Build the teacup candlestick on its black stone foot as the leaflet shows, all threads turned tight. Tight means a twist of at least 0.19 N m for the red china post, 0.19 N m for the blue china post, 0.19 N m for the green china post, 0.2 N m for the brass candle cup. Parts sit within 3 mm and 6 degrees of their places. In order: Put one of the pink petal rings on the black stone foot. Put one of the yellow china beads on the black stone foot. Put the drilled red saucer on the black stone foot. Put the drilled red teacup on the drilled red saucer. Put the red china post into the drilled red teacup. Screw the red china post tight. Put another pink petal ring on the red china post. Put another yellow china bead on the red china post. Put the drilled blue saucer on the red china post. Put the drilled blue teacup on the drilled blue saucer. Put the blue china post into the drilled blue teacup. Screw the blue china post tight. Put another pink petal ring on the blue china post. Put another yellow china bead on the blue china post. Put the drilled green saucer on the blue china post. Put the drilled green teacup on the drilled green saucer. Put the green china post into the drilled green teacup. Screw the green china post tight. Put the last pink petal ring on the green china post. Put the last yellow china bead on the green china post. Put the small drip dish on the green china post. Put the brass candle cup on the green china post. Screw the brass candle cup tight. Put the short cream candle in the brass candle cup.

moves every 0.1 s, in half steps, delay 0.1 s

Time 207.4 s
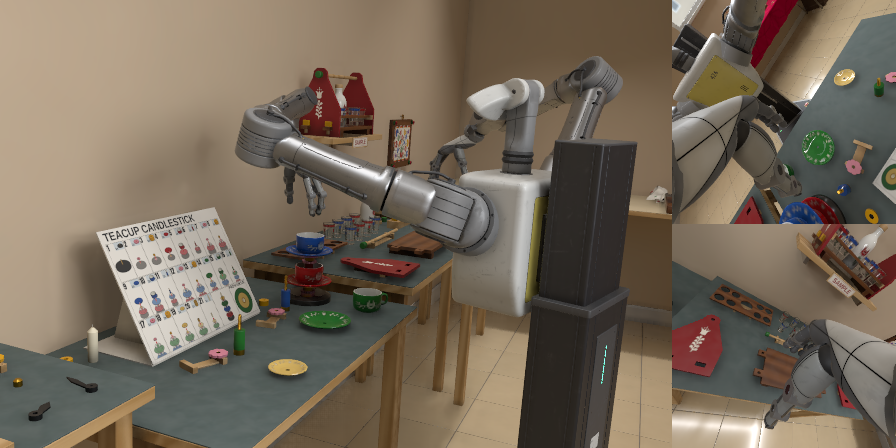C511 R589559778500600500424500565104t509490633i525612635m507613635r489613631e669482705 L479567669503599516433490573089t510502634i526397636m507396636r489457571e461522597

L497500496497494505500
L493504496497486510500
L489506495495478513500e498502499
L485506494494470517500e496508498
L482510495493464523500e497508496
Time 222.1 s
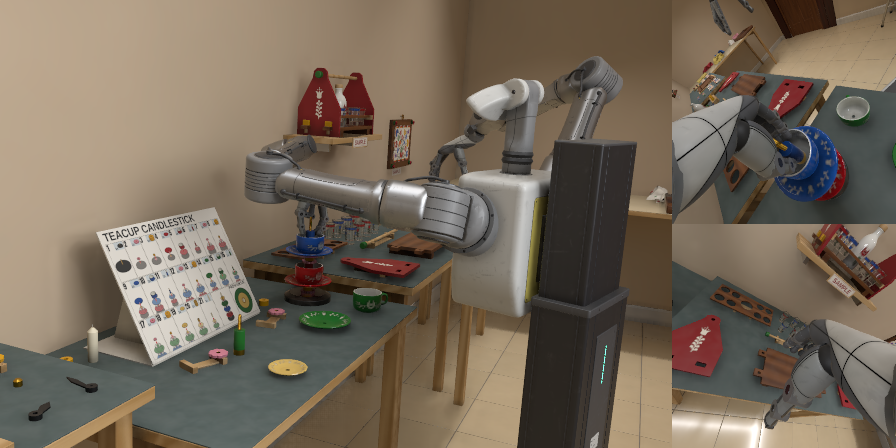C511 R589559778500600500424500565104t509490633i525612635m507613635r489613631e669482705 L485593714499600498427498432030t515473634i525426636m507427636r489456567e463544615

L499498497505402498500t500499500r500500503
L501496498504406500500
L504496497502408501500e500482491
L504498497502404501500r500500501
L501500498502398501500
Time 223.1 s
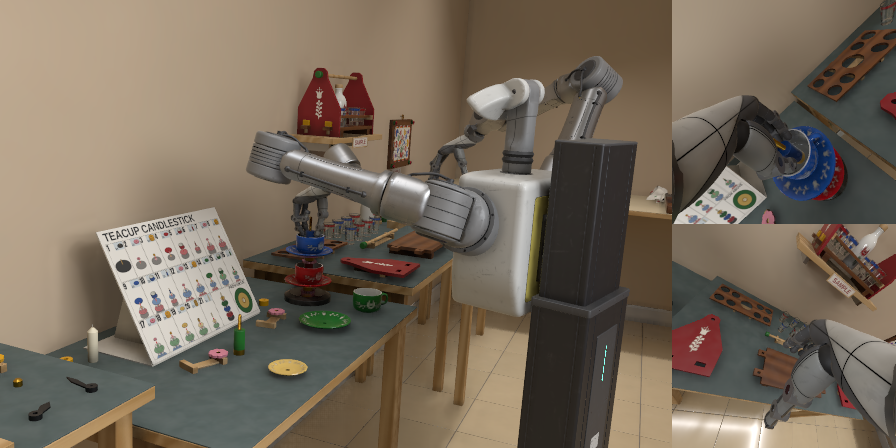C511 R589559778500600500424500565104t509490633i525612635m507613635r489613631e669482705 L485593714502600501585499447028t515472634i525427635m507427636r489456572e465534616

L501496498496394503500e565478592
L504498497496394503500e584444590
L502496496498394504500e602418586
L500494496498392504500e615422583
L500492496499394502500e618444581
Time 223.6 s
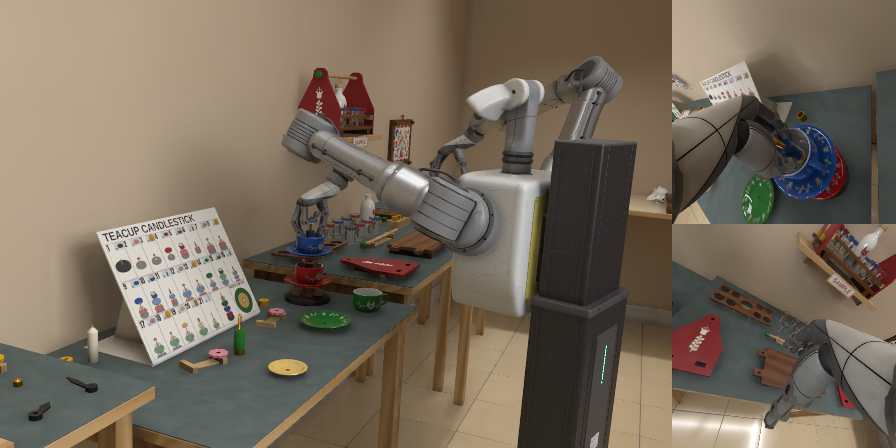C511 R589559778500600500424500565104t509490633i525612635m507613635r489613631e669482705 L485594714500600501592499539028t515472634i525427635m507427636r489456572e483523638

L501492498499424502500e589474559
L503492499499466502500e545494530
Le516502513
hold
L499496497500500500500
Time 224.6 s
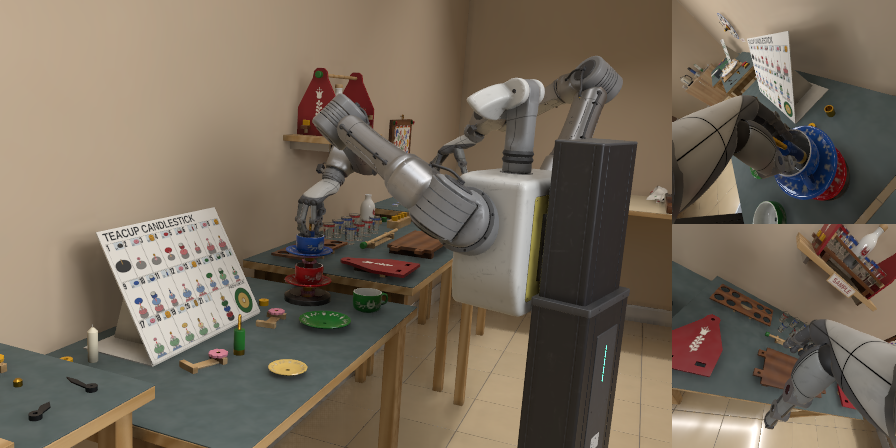C511 R589559778500600500424500565104t509490633i525612635m507613635r489613631e669481705 L484592714500600500567500574021t515468635i526431636m507431636r489456572e501514649

L501496498500526500500t500497499i500502499m500502499e505482494
L501498498502562501500t501485495i499508497m500507496r500500498
L499500497502592501500t503474490i498513495m499513494r500500497
L499500497500604500500t503469487i497517494m499516493r500500497
L499500497501606498500t503470487r500500497
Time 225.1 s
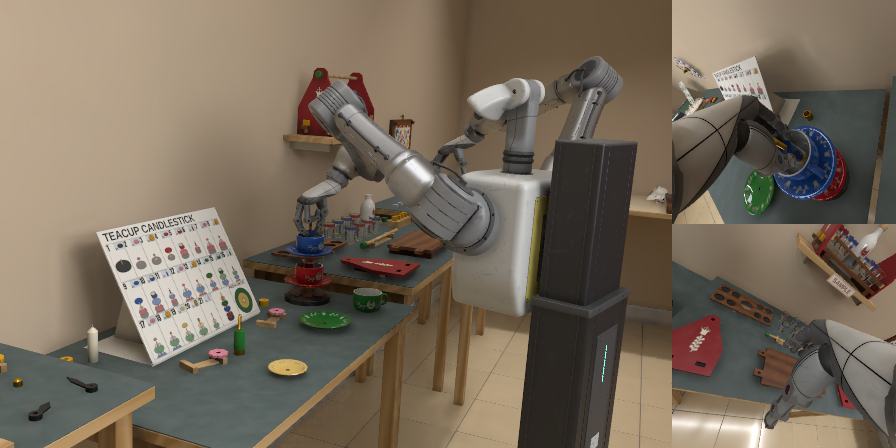C511 R590559778500600500424500565104t509490633i525612635m507613635r489613631e669482705 L485592714499600500595501532016t516465634i526433635m506433635r489456569e498507643

L499502497501606498500t503470487r500500497
L499502497501606498500t503470487r500500497
L498502499501606498500t503470488r500500497e429512419
L500502500501606498500t503470488r500499497
L500502500502606496500t503469488r500499497e442524425
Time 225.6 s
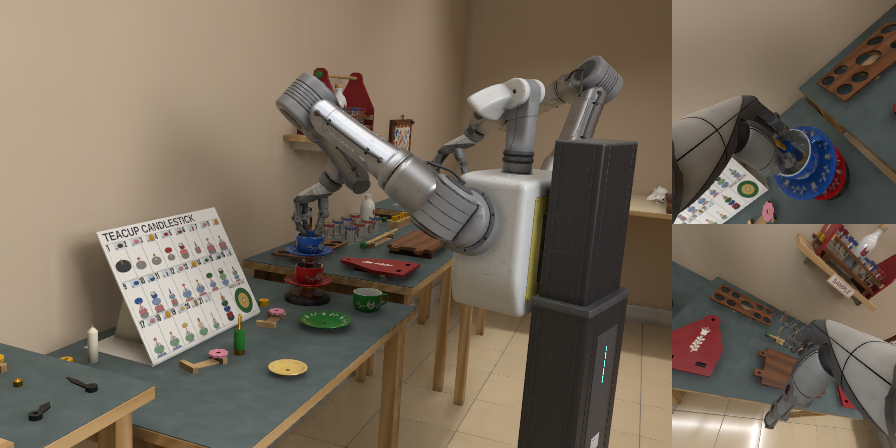C511 R589559778500600500424500565104t509490633i525612635m507613635r489613631e669482706 L485593714499600499580500440015t516465634i525433635m505434635r489456565e481504623

L500502500502604496500t503469488r500499497
L500502500501594498500t503469487e473512457
L500504500501584498500t502469487r500499498
L500502500501576498500t502469487m501513494
L501502503501568498500t502469487r500498499e481534497
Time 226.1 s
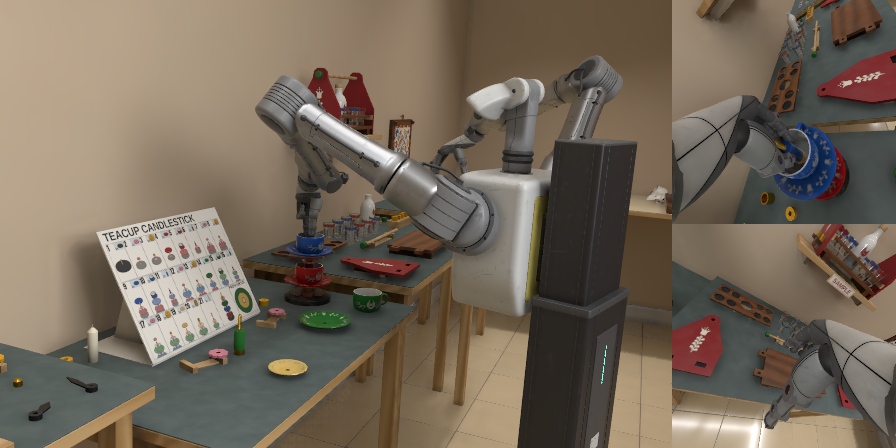C511 R589559778500600500424500565104t509490633i525612635m507613635r489613631e669482706 L485593714499600499506499400015t516466634i525434635m505434635r489455561e472506609

L501502503501564498500t502469487e454588492
L502504501499568497500t502469487i498514495e444630491
L501504498499582497500t502468487e457644514
L501504498499596497500t502468487
L504502500499604497500t502468487
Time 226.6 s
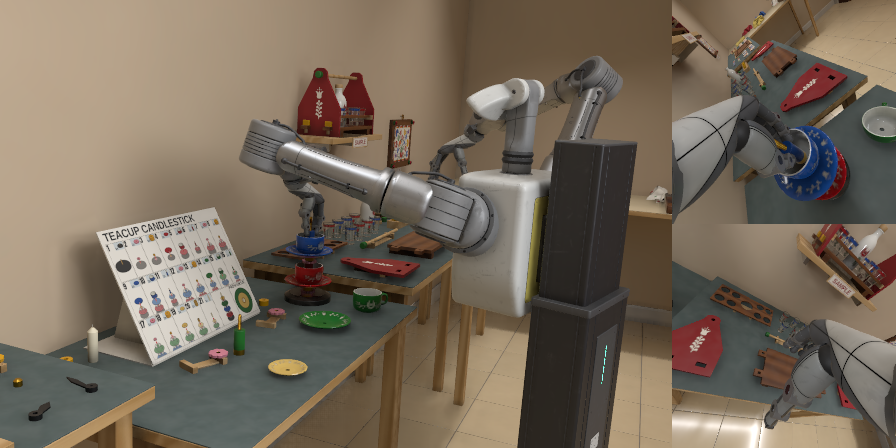C511 R589559778500600500424500565104t509490633i525612635m507613635r489613631e669482706 L484593714499600500442499418016t516466634i526434635m507434635r489453560e463527608

L504502500497606496500t502468487e535564594
L504502500497608496500t502468487
L504502500497608496500t502468487e577520622
L504502500498608499500t502468487
L505502498498598499500t502468487
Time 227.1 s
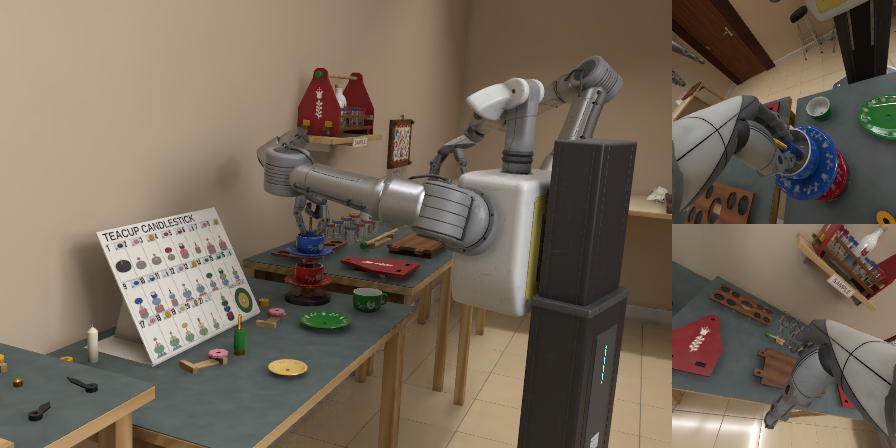C511 R589559778500600500424500565104t509490633i525612635m507613635r489613631e669482706 L484593714500600500400500501016t516466634i526434635m507434635r489453560e472542630

L506502496496560498500t502469487
Lt502469487
L505502496497504501500t502468487
Lt502468487
Lt502469487
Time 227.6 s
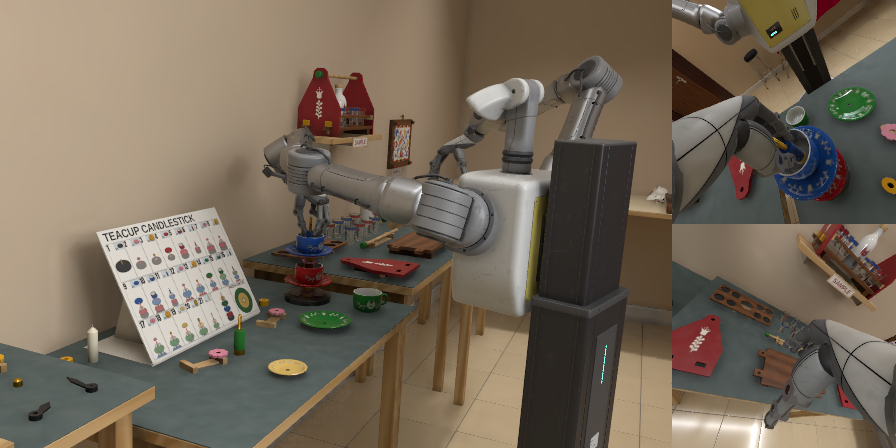C511 R589559778500600500424500565104t509490633i525612635m507613635r489613631e669482705 L484593714500600500407500537016t516466634i526434635m507434635r489453560e484543644

Lt501477492i498510497m499509496
L505498498t500493498i499503499m500503499
L505496498501496498500t500501500i500499500m500499500e505492503
L506498496501484498500e489492490
L505498496500468500500i500499500m500499500
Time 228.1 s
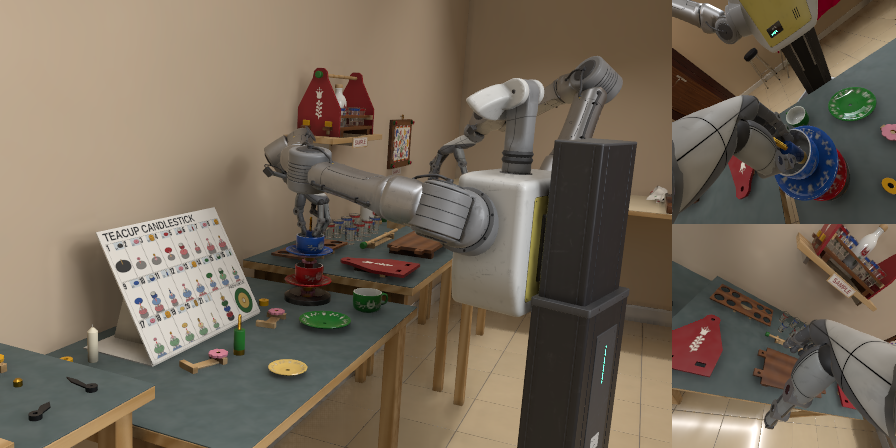C511 R589559778500600500424500565104t509490633i525612635m507613635r489613631e669482705 L484592714500600500406500535019t516468634i526432635m507433635r489453560e484542644

L502498496500438500500t500500499i500499500m500499500
L500498496501410498500t500501499i500497500m500496500
L499498493501396498500t500503499i500496500m500496500r500502504e426486395
L501498494502392496500t500502500m500496500r500501505
L502496496504392497500i499498500r500501506e454456402
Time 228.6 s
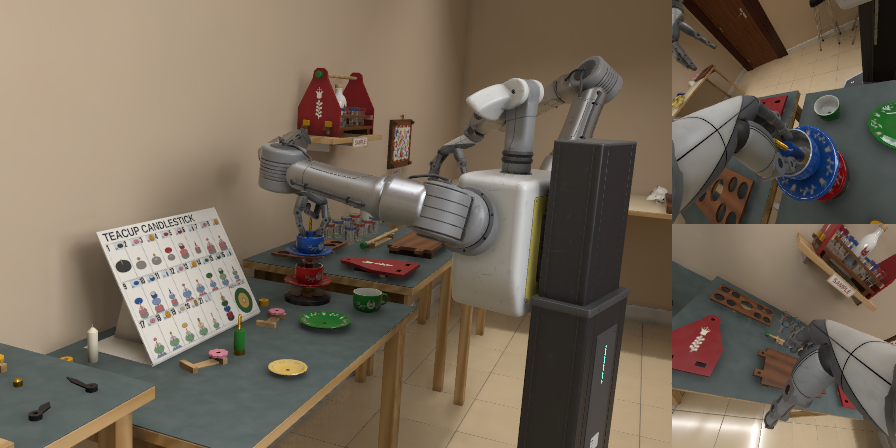C511 R589559778500600500424500565104t509490633i525612635m507613635r489613631e669482705 L485593714499600499406498467026t515471633i526429635m507429635r489454562e470540626

L501496498504394497500i499499500r500501506
L502498496503402499500e493422438
L500498496503410499500r500502504
L499498497503418499500t500499500e530402486
L499498497503424499500r500501502e532418499
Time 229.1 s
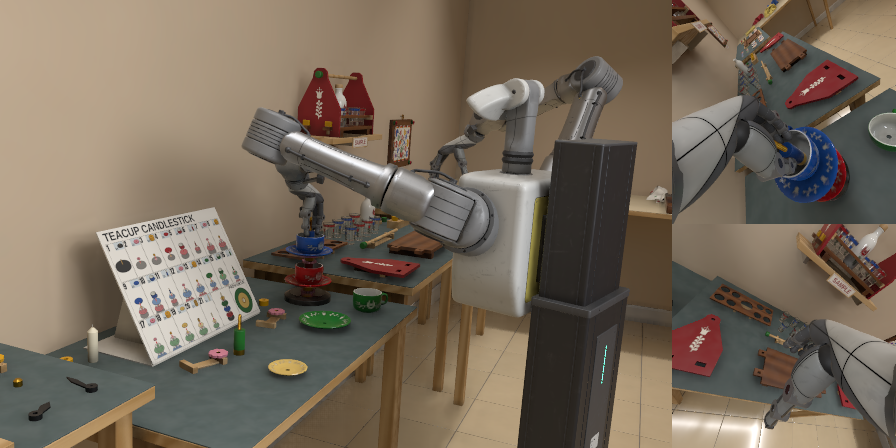C511 R589559778500600500424500565104t509490633i525612635m507613635r489613631e669482705 L485593714500600499466499406028t515472634i525428635m507427635r489456570e465522607

L502498496503428499500e512472499
L502500496502420501500e489524499
L497500496502406501500
L496498498502396501500
L500496500502394501500
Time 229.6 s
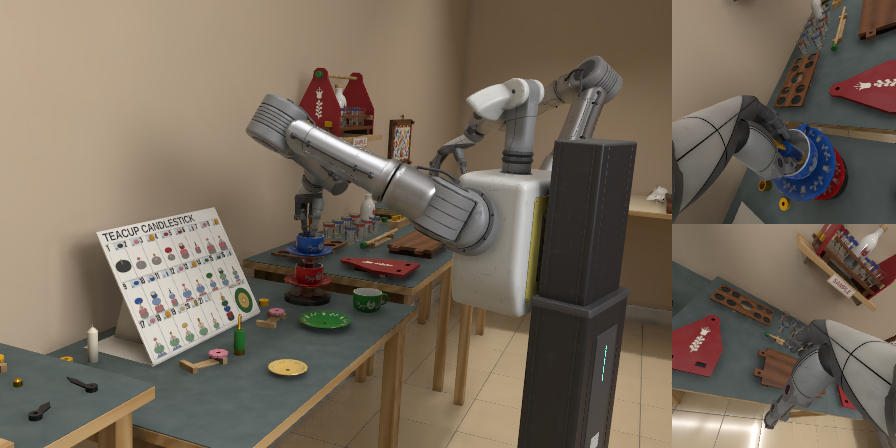C511 R589559778500600500424500565104t509490633i525612635m507613635r489613631e669482706 L485593714501600500540499408028t515472634i525428635m507427635r489457571e467515607

L502496501499394502500e547486580
L498498499499394502500
L499498497498394504500e564488591
L500498496497392501500
L502496496497392501500e575498590
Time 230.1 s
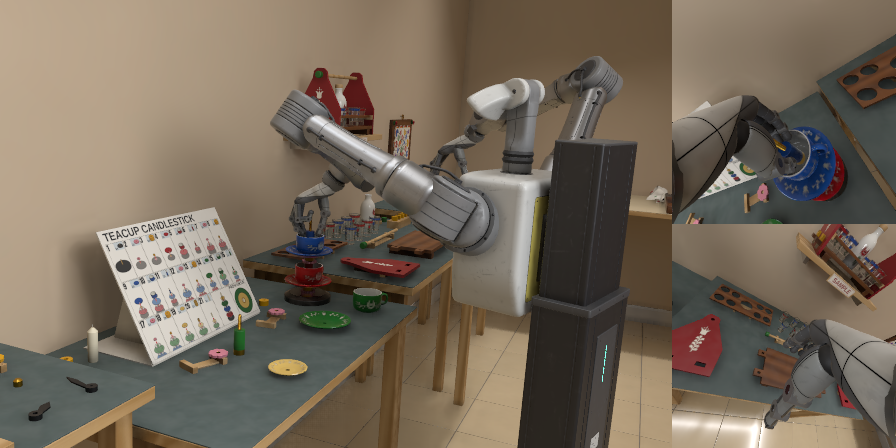C511 R589559778500600500424500565104t509490633i525612635m507613635r489613631e669482705 L484593714501600502598500481028t515472634i525428635m507427635r489457571e478513626

L502498496497394501500
L502496496496394503500e573518580
L503500495496394500500e590508580
L504498497497420501500e583500563
L505494498499462502500
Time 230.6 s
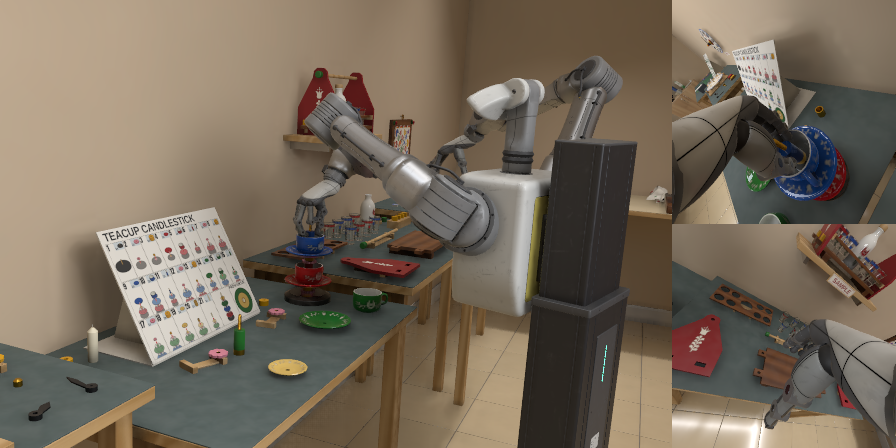C511 R589559778500600500424500565104t509490633i525612635m507613635r489613631e669482705 L484593714500600501573500569028t515472634i525428635m507427635r489457571e496514645

L502496496
hold
Lt500501500
Lt500498500i500503500m500503500
L502496496t501494500i500507500m500507500e512496506
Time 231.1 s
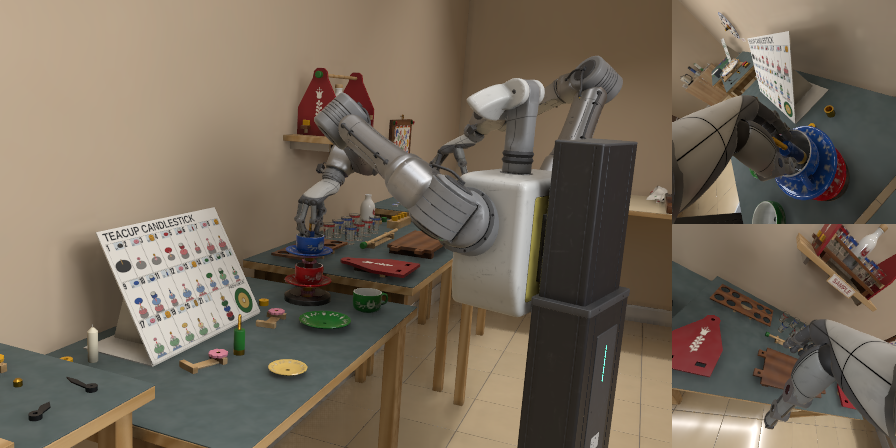C511 R589559778500600500424500565104t509490633i525612635m507613635r489613631e669482705 L484592714499600500566500575028t515472634i525428635m507427635r489457571e502514649

L502496496500506500500t501491500i500510500m500510500e516488504
L502496496501514498500t501492500i500505500m500504500e513484502
L499498497501540498500t500501500i500502499m500501499
L499500497500576500500t501488496i498507497m499506497r500500498
L499502497500598500500t502476491i498513495m499512494r500500497
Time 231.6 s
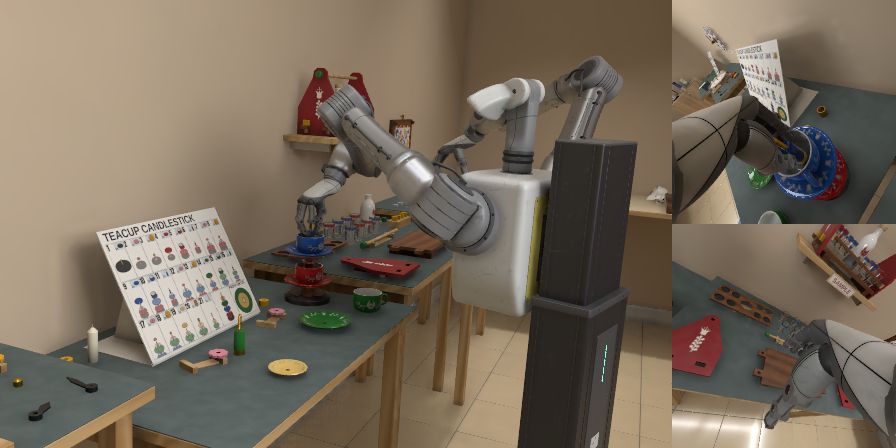C511 R589559778500600500424500565104t509490633i525612635m507613635r489613631e669481705 L484592714500600500581500559019t516468634i526432636m507432635r489457571e503509647

L501502498500606500500t503469487i497516494m499515493r500500497
L501502498503606499500t503471488r500500497
L501502498503606499500t503470488i497516494m499515494r500500497
L501504498501606498500t503471488r500500497
L500504500501606498500t503471488r500500497e431514420
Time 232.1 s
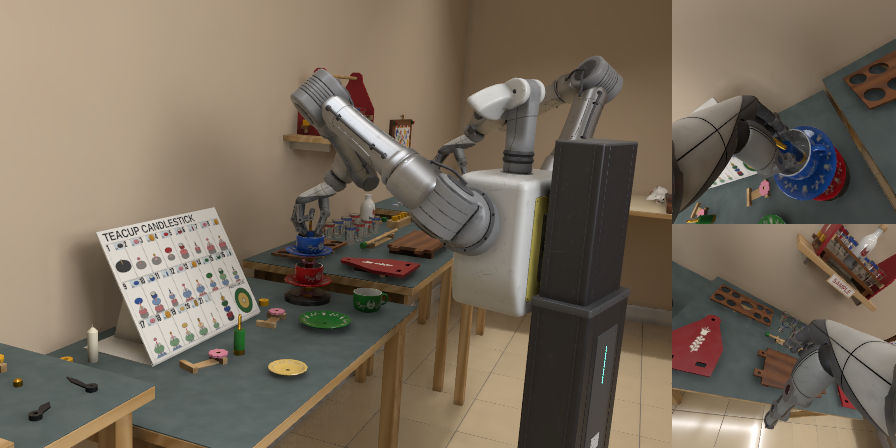C511 R589559778500600500424500565104t509490633i525612635m507613635r489613631e669482706 L485593714499600500595501468015t516465634i525433635m506434635r489457566e488502630

L500504500501606498500t503471488r500499497
L501504498501606498500t502470488r500499497e444524429
L501504498501600498500t502470488r500499497
L501504498499588497500t502470488r500499498
L501504498499578497500t502470488
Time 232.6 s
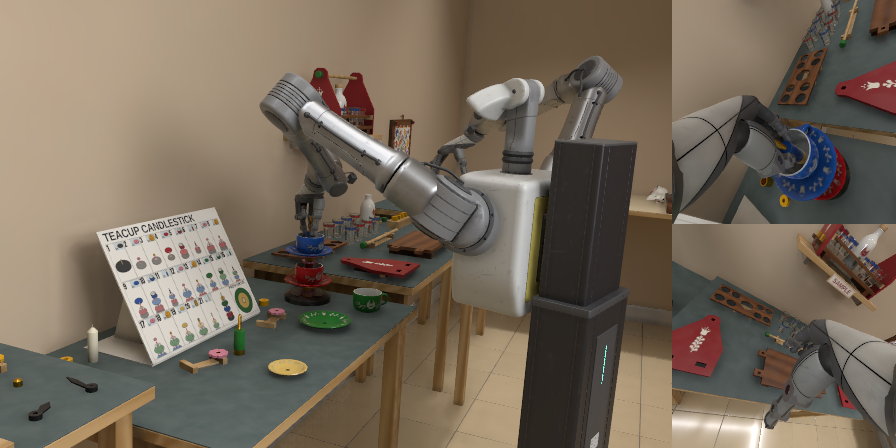C511 R589559778500600500424500565104t509490633i525612635m507613635r489613631e669482706 L485593714499600500530500405015t516466634i525433635m505434635r489455562e474505611

L500504500502570496500t502471488r500498499
L501504503501564498500t502470488e474544498
L504504502501560498500t502470488e445600490
L502504501499566497500t502469487i498515495m501512494e435642491
L501504498499582497500t501469487
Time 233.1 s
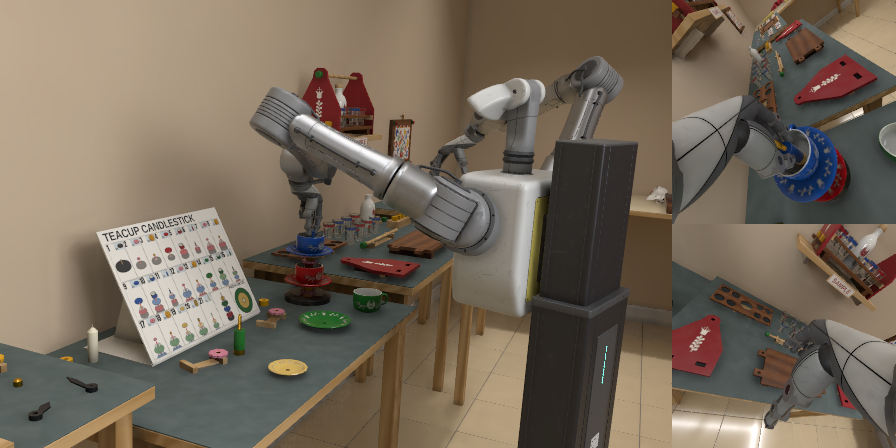C511 R589559778500600500424500565104t509490633i525612635m507613635r489613631e669482706 L485593714499600500469500405015t516467634i525435635m505435635r489453560e469512607

L501504498499596497500t501469487
L503504499497604496500t501469487
L504504500497606496500t501469487
L504504500497608496500t501469487
L505504498498608499500t501469487e574522623
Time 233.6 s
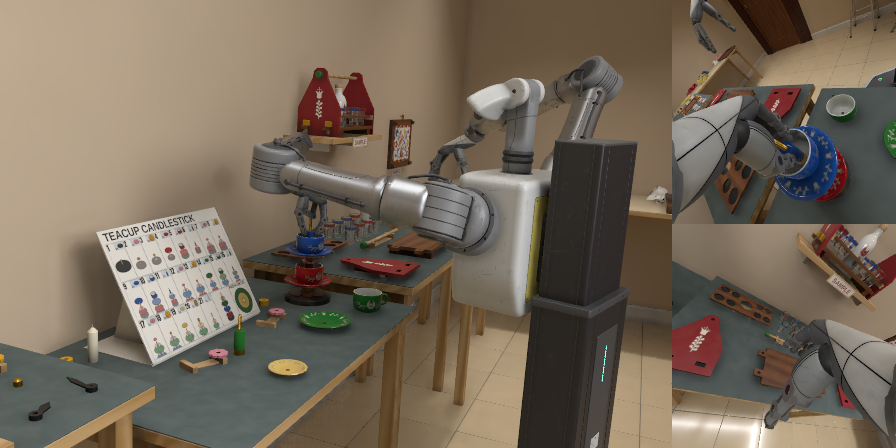C511 R589559778500600500424500565104t509490633i525612635m507613635r489613631e669482706 L484593714499600501406500465016t516466634i525434635m507434635r489453560e465540619

L505504498498608499500t501470487m499513494
L505504498497594501500t501470488e594502611
L505504498496556500500t501470488
Lt501470488
Lt501470487
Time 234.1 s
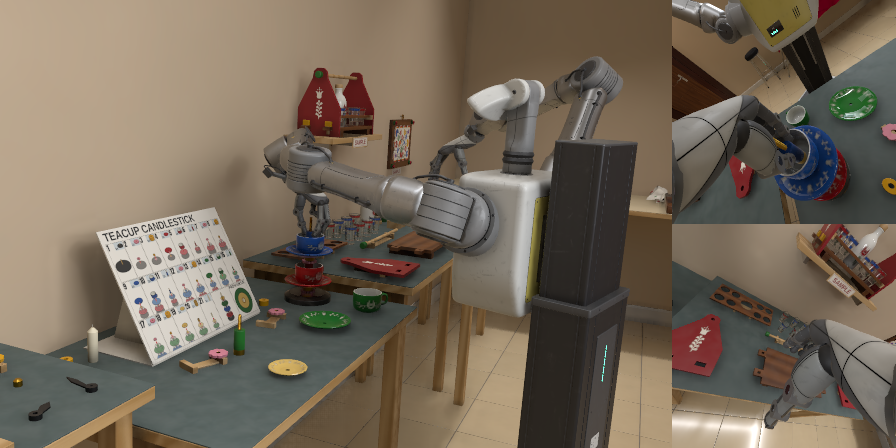C511 R590559778500600500424500565104t509490633i525612635m507613635r489613631e669482705 L484593714500600500407500536015t516466633i525434635m506434634r489453560e483542644

Lt501470487
L506502496t500480493i499510496m500509496
L505500498t500495499i500502499m500502499
L504498497501494498500t500501500i500499500m500499500
L504498497501484498500
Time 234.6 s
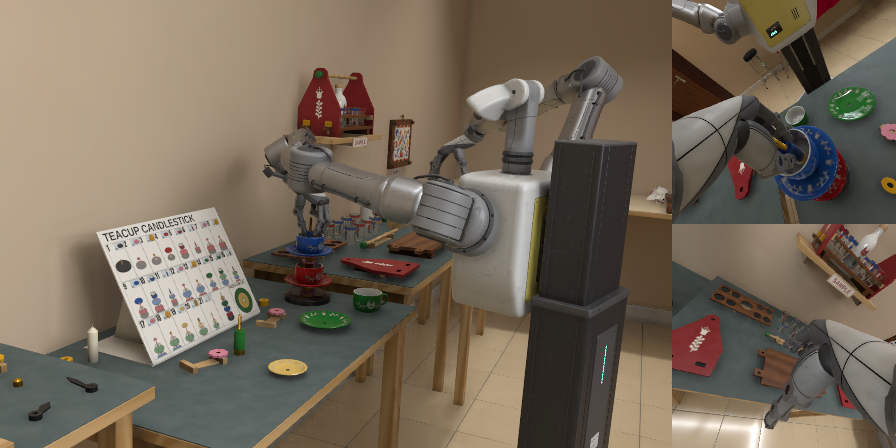C511 R589559778500600500424500565104t509490633i525612635m507613635r489613631e669482705 L484593714499600500407500536017t516467634i526433635m506434635r489453560e484542644

L505498496498466499500i499499500m500499500
L504498497498434499500t500500499m500499500e448496440
L502498496501408498500t500502500i499496500m500496500
L499498493501396498500t500503500i500496500m500496500e427480393
L501498494501392498500
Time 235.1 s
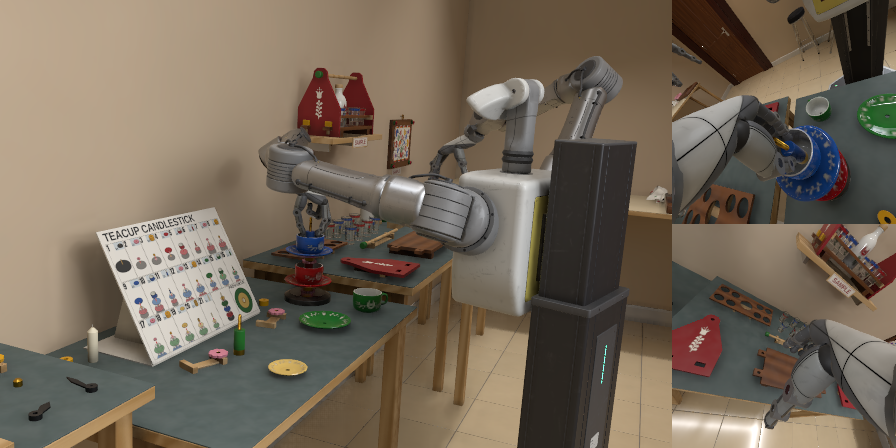C511 R589559778500600500424500565104t509490633i525612635m507613635r489613631e669482705 L485593715499600499401499484024t515471634i525430635m506431635r489453560e473541632

L502496496503392499500t500501500r500501502e456454401
L502498496504396497500i500499500m500499500r500502505e476434416
L502496496504404497500r500503507
L502496496503410499500m500499500r500502507
L501498498503420499500m500499501r500501505e539392493
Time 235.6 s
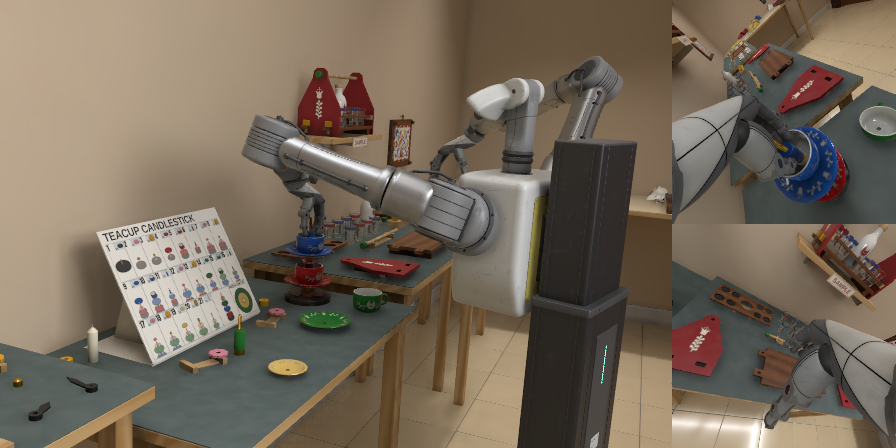C511 R589559778500600500424500565104t509490633i525612635m507613635r489613631e669482706 L485593714500600499453499412028t515472634i525428635m506428635r489456566e464525609

L501498498503430499500t500499501r500500503e558388514
L500498496502436501500r500500502e561406522
L501498494500432500500
L498498495500420500500
L496498498502408501500e507508526
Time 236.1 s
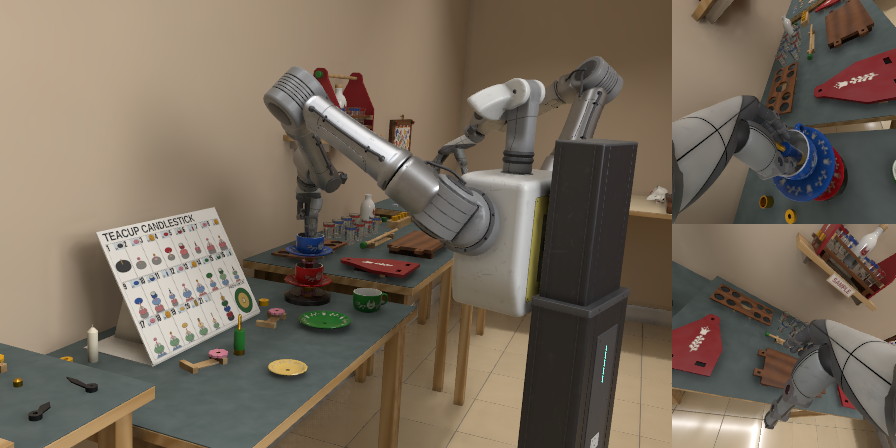C511 R590559778500600500424500565104t509490633i525612635m507613635r489613631e669482706 L485593714501600499516499401028t515471635i525427635m506427636r489457571e475502610

L500498500504400502500
L502496501502396501500e548486569
L502496501499394502500
L501498498499392502500e572490588
L500500496499392502500
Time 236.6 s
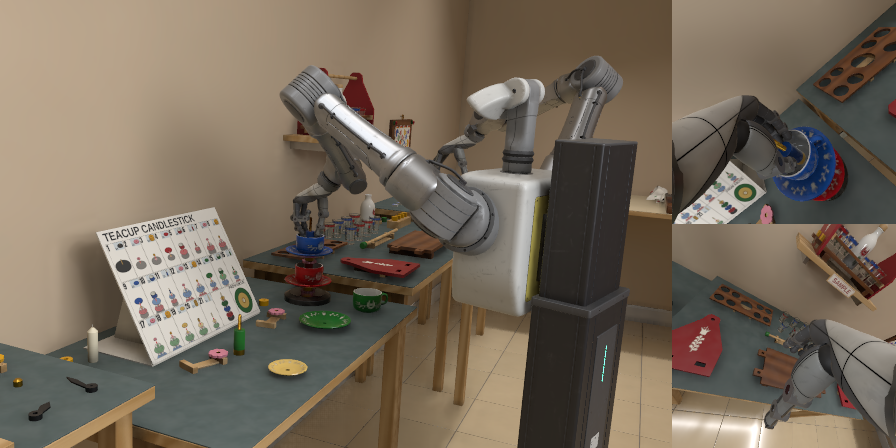C511 R590559778500600500424500565104t509490633i525612635m507613635r489613631e669482706 L485593714501600501588500453027t515471635i525427635m506427636r489457571e483500622

L500498496497394501500e573514587
L502496496497394501500
L504498497497394501500
L504500497497392501500
L504500497498404499500e544556568
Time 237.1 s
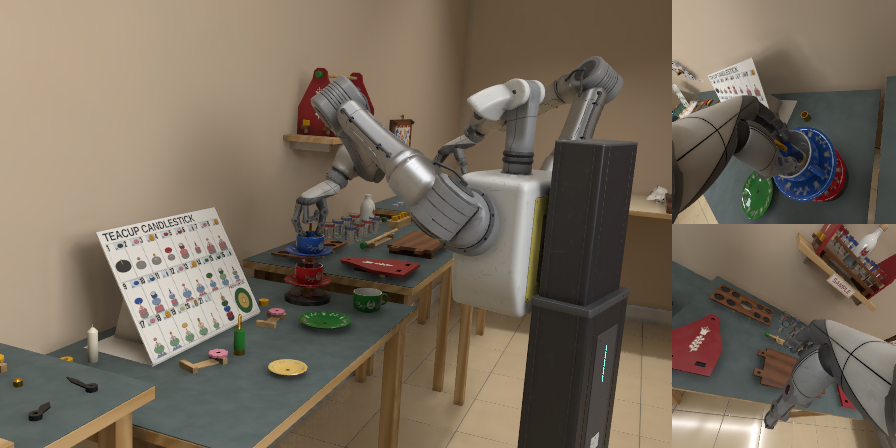C511 R590559778500600500424500565104t509490633i525612635m507613635r489613631e669482705 L484593714499600501589500546027t515471635i525427635m506427636r489457571e499504642

L505500496498442499500
L505498496498478499500
hold
L502498496
hold
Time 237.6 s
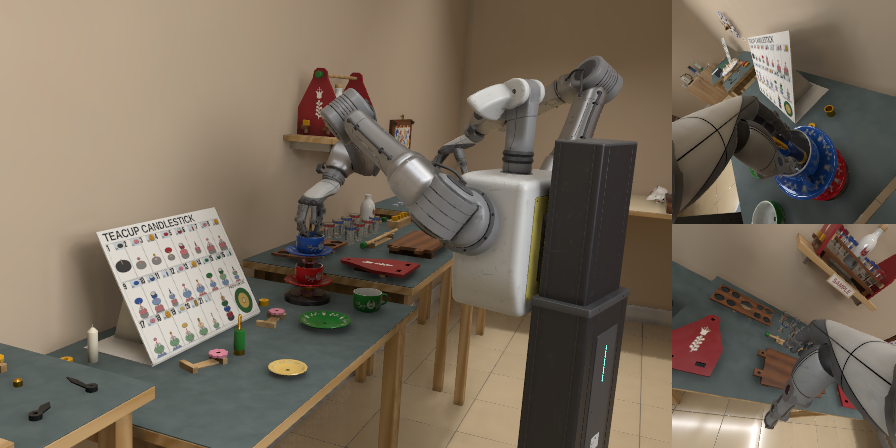C511 R589559778500600500424500565104t509490633i525612635m507613635r489613631e669481705 L485593714499600500566500575027t515471635i525427635m506427636r489457571e505511650

Lt500499500m500501500
Lt501495500i500503500m500504500
L502496496t501494500i500507500m500506500
L502494496500506500500t501494500i500510500m500506500
L502496496500514500500t500499500i500502500m500506500
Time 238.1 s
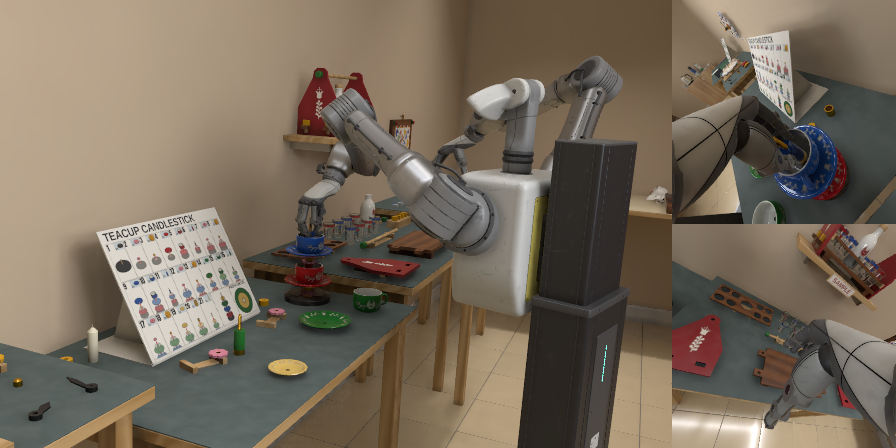C511 R589559778500600500424500565104t509490633i525612635m507613635r489613631e669482705 L485593714499600500567500575020t516467635i525431636m506432636r489457571e505511650

L499498497500540500500t500497499i500502499m500502499
L499500497500576500500t502484495i499507497m500506497r500500499
L499500497501600498500t503473490i498513495m500511494r500500497e463456445
L499500497501606498500t504468487i498516495m500514493
L499502497503606499500t504467486i497516494m500514493r500500497
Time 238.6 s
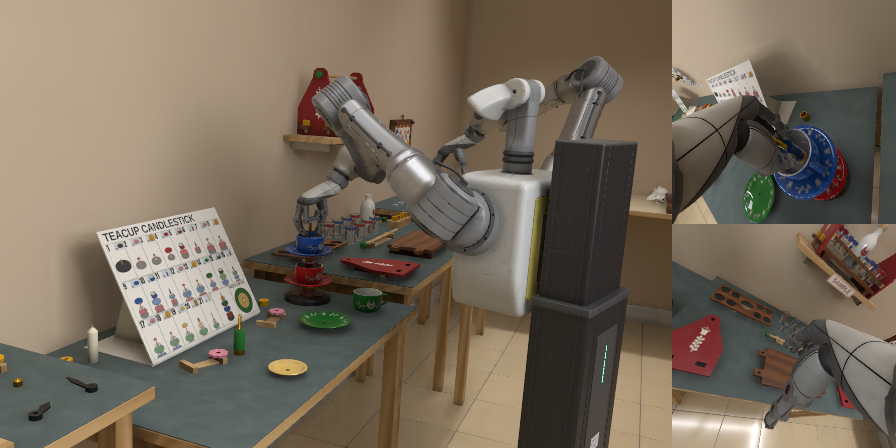C511 R590559778500600500424500565104t509490633i525612635m507613635r489613631e669482705 L485593714500600500597500525016t516466634i526433635m506434635r489457569e500504642

L500502500503606499500t504468486r500500497
L500504500501606498500t504468486r500500497e431500424
L500504500501606498500t503468486r500500497
L502502501501606498500t503468487r500499497e434520423
L502504501501606498500t503468487r500499497
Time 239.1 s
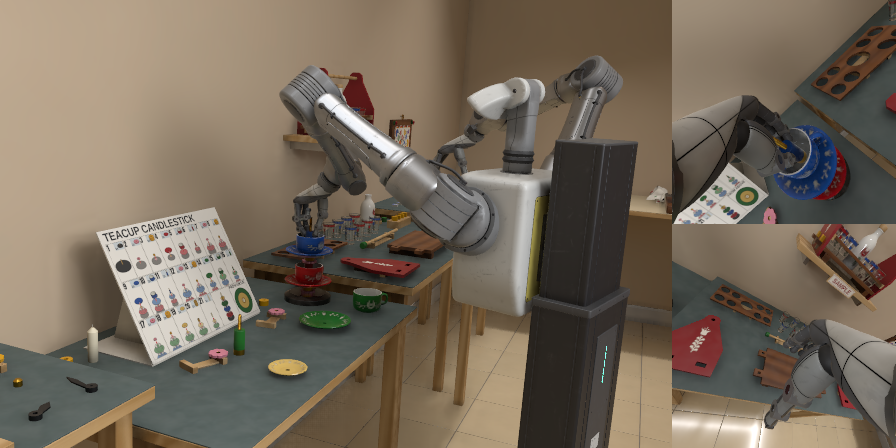C511 R589559778500600500424500565104t509490633i525612635m507613635r489613631e669482706 L484593714499600500575500434015t516465634i525433635m507434635r489456565e483500622

L502504501501596498500t503468487r500499497e463518450
L503504499502582496500t503468487r500499498
L504504500500572496500t503468487e517476502
L502504501499564497500t503468487r499498499e525474517
L504504502501556498500t503468487e488520505
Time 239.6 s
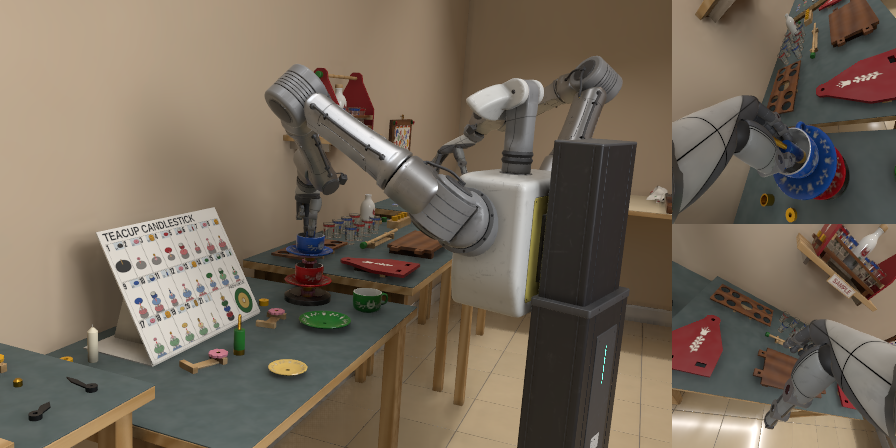C511 R589559778500600500424500565104t509490633i525612635m507613635r489613631e669482706 L484593714500600499505499400016t516465634i525433635m507434635r489455561e477500611

L504504502501550498500t503468487i498515495e443580484
L501504498499550497500t503468487e430612480
L501506498498556499500t503468487
L504504500499572497500t503468487
L507502499499588497500t503468487
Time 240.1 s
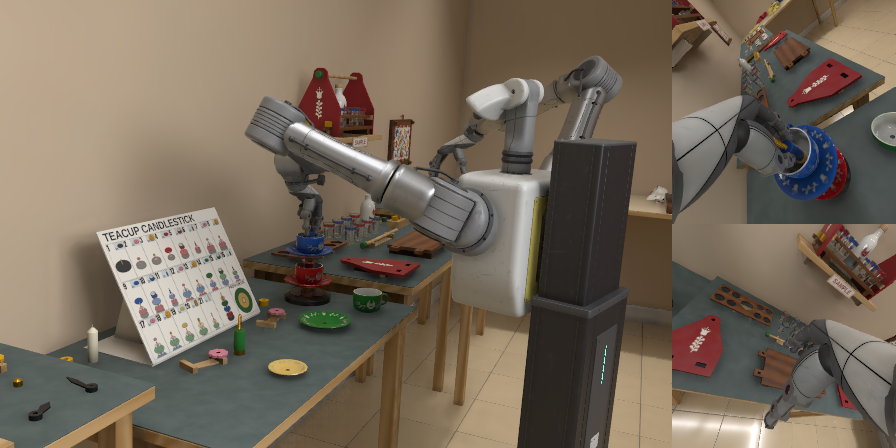C511 R589559778500600500424500565104t509490633i525612635m507613635r489613631e669482706 L484593714499600500456499410015t516466634i526433635m507434635r488453560e467516608

L507504499497598496500t503468487e502600566
L507504499497604496500t504468487
L507502499497608496500t504468486e549560610
L508502497496608498500t504468486
L508504497496608498500t504468487e591520625
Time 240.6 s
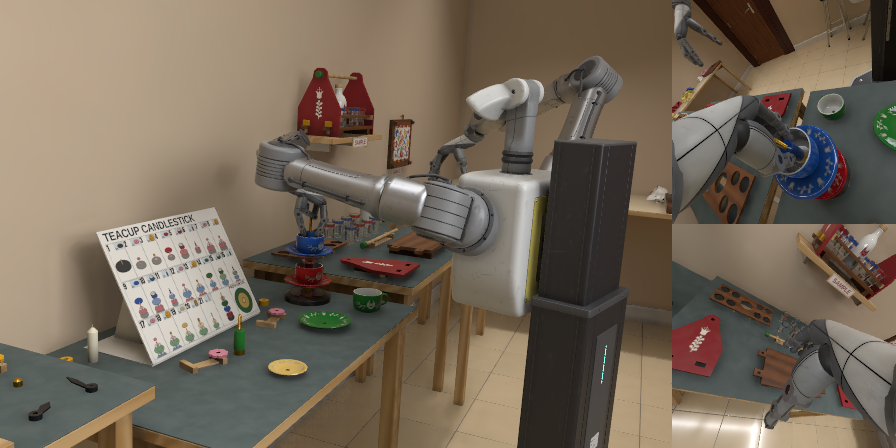C511 R589559778500600500424500565104t509490633i525612635m507613635r489613631e669482705 L484593714499600501402500480015t516465634i526433635m507434635r488453560e468539624

L507504495496600498500t504468487
L507502495496564498500t504468487
Lt504468487
L505502494498506499500t504468486
Lt504468487
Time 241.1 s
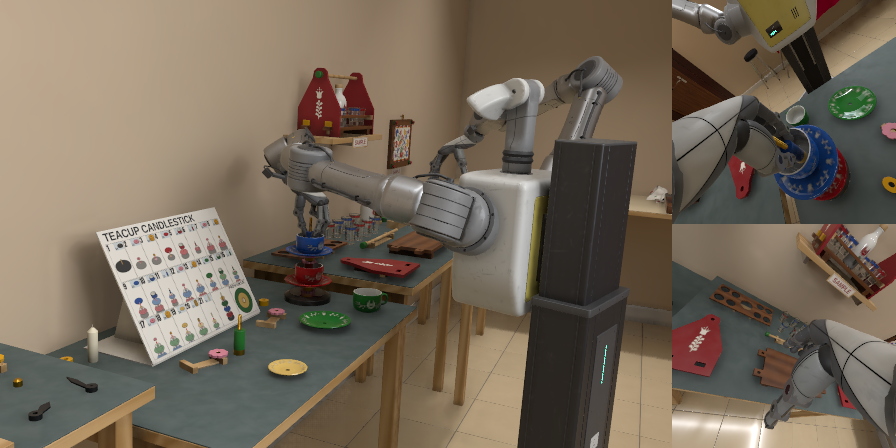C511 R589559778500600500424500565104t509490633i525612635m507613635r489613631e669482705 L484593714500600500407500537015t516466634i526433635m507434635r488453560e484541644

Lt504468487
Lt504468486
Lt504468486
Lt504468486e504518505
Lt503472489i497513496m499512495
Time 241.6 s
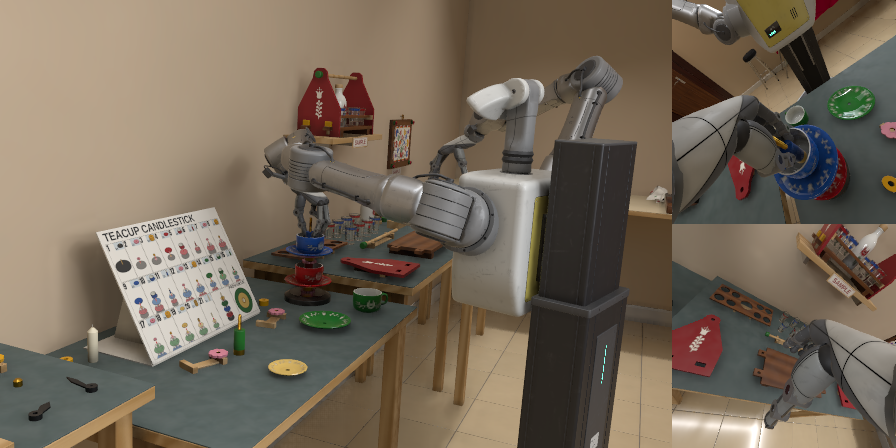C511 R589559778500600500424500565104t509490633i525612635m507613635r489613631e669482705 L484593714500600500407500537015t516466634i526433635m507434635r488453560e485541645

L505500494498498499500t501488496i499505498m500505498e503520504
L505498494498496499500t500501500i500499500m500499500
L505498494498488499500
L505498496498476499500i500499500m500499500
L505498496500448500500t500499500i500499500m500499500
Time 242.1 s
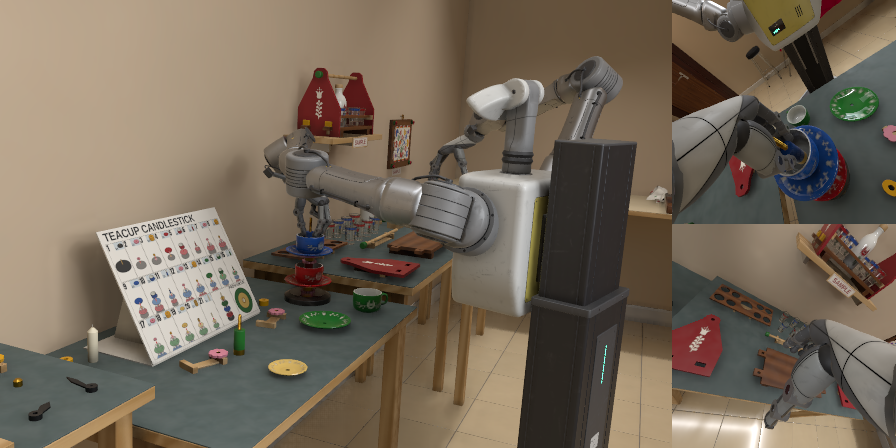C511 R589559778500600500424500565104t509490633i525612635m507613635r489613631e669482705 L485593714499600499405500532020t515469634i526432635m507433635r488453560e483544643

L503498495501416498500t500500499i500497500m500497500
L501498494501398498500t500503499i500495500m500495500r500501502
L499498493501392498500r501502506
L502496496504392497500i499498500r501503507e443482397
L502496496504392497500m500499500r500502507
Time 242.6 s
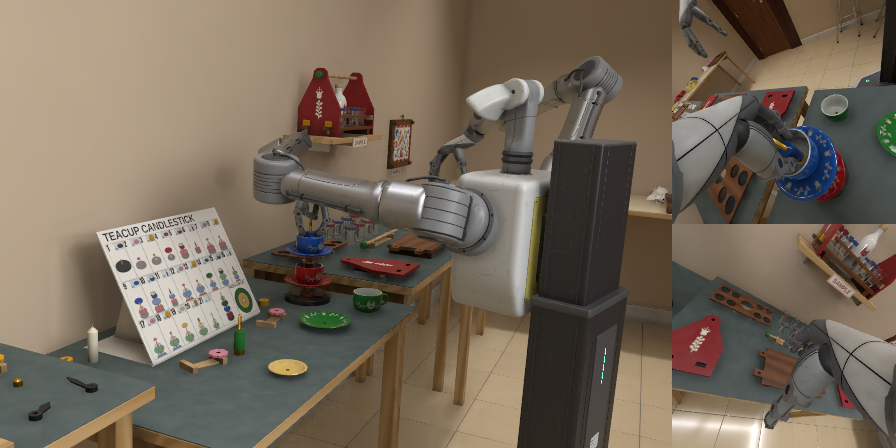C511 R589559778500600500424500565104t509490633i525612635m507613635r489613631e669482705 L484593714499600498411498454028t515472634i526427635m507428635r489455564e467545622

L502498496504398497500r500501505
L502500496503404499500t500499500e490438445
L501500498503408499500r500500502
L502496496503410499500
L502498496503408499500e509466500
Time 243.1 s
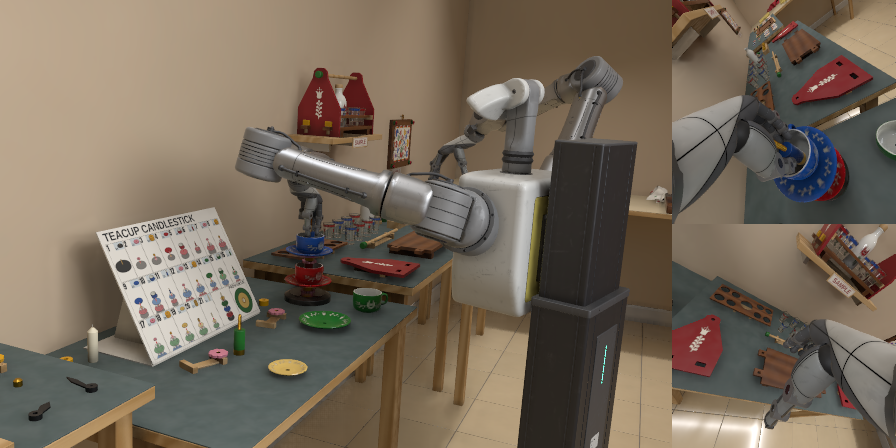C511 R590559778500600500424500565104t509490633i525612635m507613635r489613631e669482706 L485593714500600499479499402028t515472634i525427635m507428635r489457571e461531605

L501500498502402501500
L501500498502398501500
L498498499502394501500
L498498499502392501500e536486575
L499498497499392502500
